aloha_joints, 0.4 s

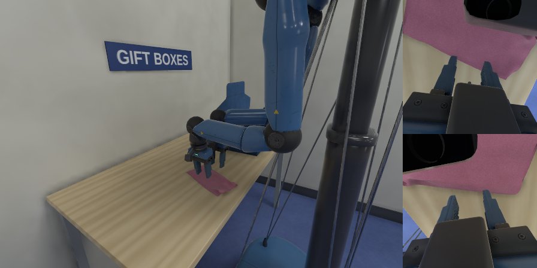R joints -44 2 91 1 -91 -43, 352 47 58, 2 4 -100, 100 -6 2, 44. L joints -5 -12 105 9 -92 -88, 357 154 58, 0 -16 -99, -100 6 -1, 44. Torso joints 797. Base. Camera -65 743 471, 56 -77 -31, -82 -57 -4
[-0.090, -0.212, 1.836, 0.162, -1.613, -1.533, 0.47, -0.761, 0.035, 1.593, 0.010, -1.586, -0.750, 0.47, 0.797, 0.000, 0.000, 0.000]

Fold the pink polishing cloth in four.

[-0.069, -0.126, 1.718, 0.206, -1.648, -1.814, 0.47, -0.790, 0.039, 1.558, 0.025, -1.553, -0.457, 0.47, 0.797, 0.000, 0.000, 0.000]
